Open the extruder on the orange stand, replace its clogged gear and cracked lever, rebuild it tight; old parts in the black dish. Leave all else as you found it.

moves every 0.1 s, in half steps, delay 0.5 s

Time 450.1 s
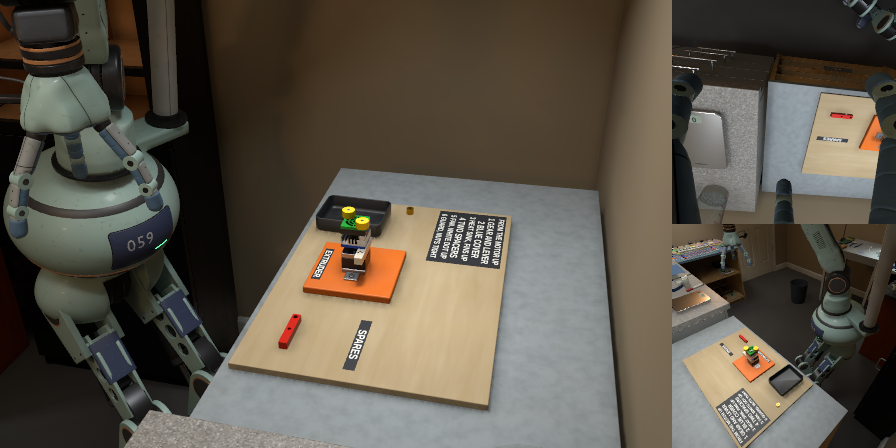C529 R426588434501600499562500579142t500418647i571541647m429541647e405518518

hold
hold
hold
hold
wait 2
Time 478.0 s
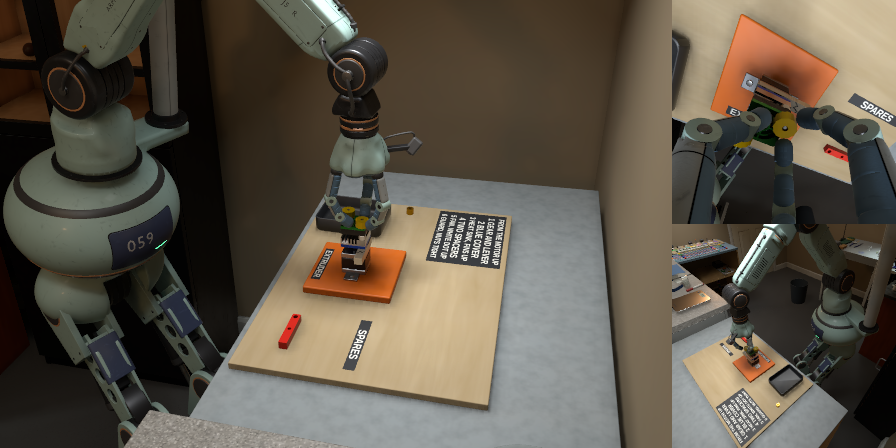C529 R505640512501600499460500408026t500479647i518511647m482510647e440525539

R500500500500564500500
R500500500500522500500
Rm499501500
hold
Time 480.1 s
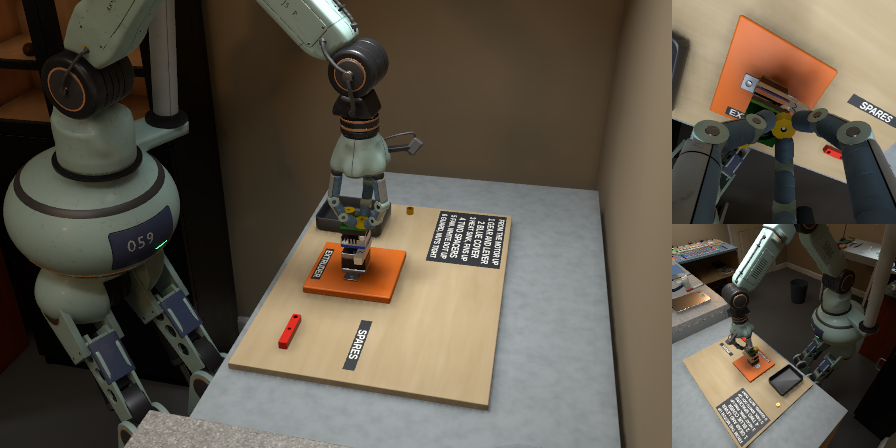C529 R506640512501600499481500402016t500484647i514508646m487508646e440526538

R500500500500388500500
R500500500500388500500
R502498501499388502500
R502498501499386502500
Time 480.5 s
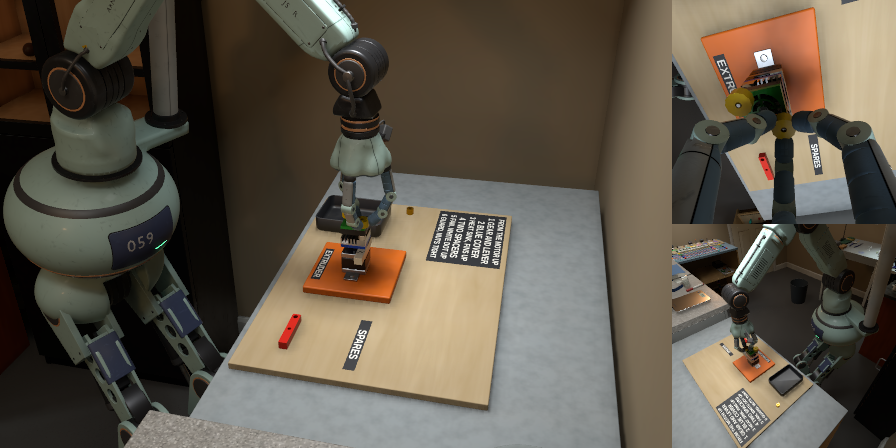C529 R506640512501600499562499421016t500484647i514508646m486508646e440526538

R500500500500386500500
R500500500500386500500
R499498502499388502500
R499500502499390502500
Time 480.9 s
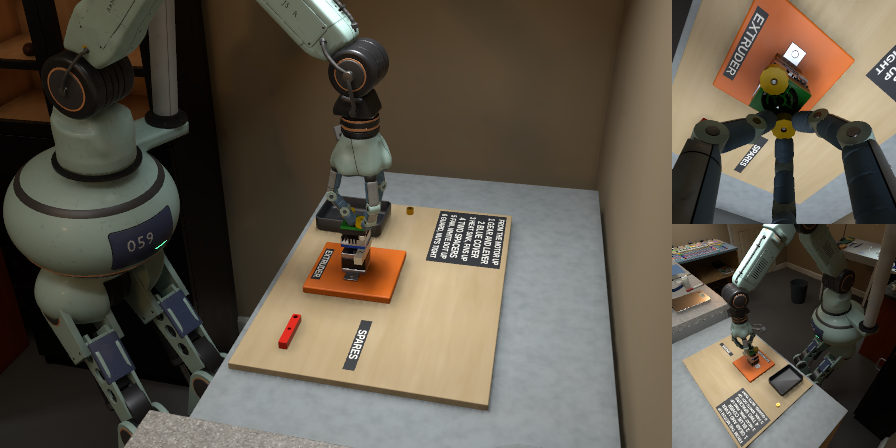C529 R506640512501600499600499494016t500484647i513509646m486508646e440526538

R499500502500386500500
R499498502500388500500i488490493m513492493
R499498502499388502500
R499500502499386502500
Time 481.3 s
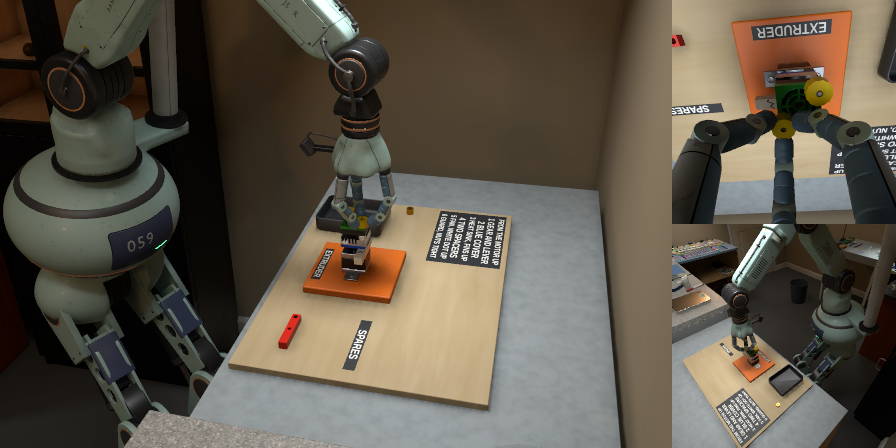C529 R506640512501600499570500572016t500484647i513509646m486508646e440526538

R499500502500386500500
R497498501500394500500
R497498501500434500500
hold
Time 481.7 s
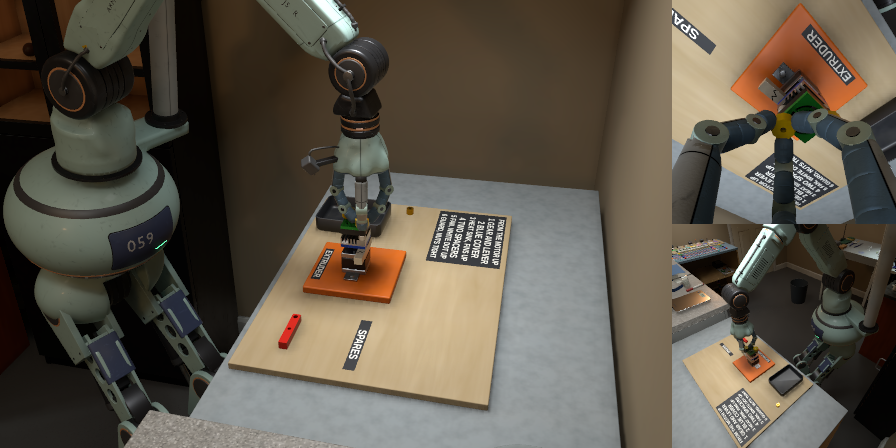C529 R506640512501600499491501600016t500484647i513508646m486508646e440526539

hold
hold
R499500502500504500500t500506498i494496497m506496497
R499500502500510500500t500501500i499500500m501500500
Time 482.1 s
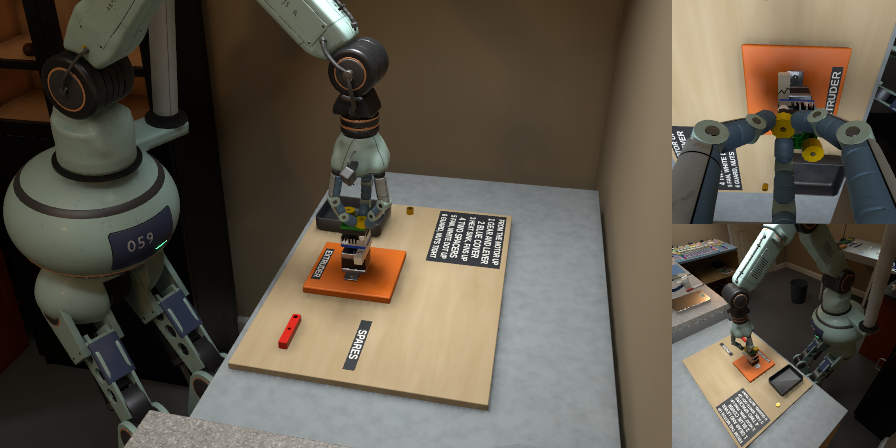C529 R505640512501600499423502564016t500483647i514508646m486508646e440525539

R500500500500518500500t500498500i502501500m498501500
R500502500502532501500t500496500i503502500m496502500
R500502500502566501500t500497499i503502499
R500500500500596500500
R500498500500606500500i501501500
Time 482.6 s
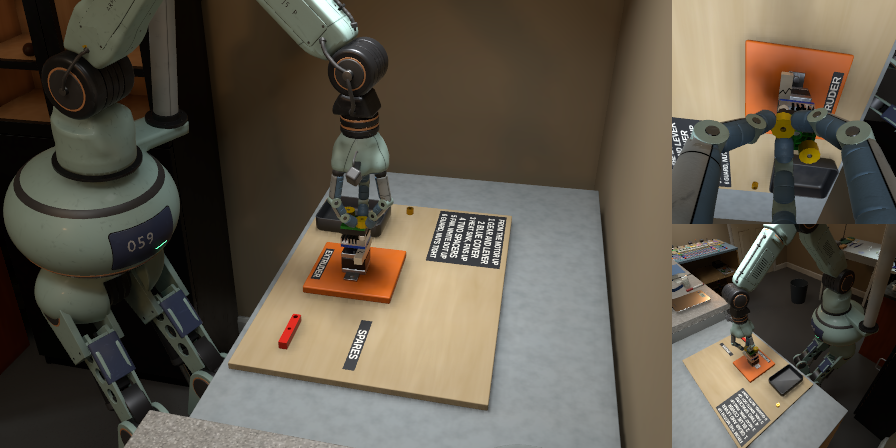C529 R505640512501600499421502561016t500483647i514508646m486508646e440525539

R500500500500612500500
R500500500500614500500
R500500500500612500500m499500500
R500500500500612500500
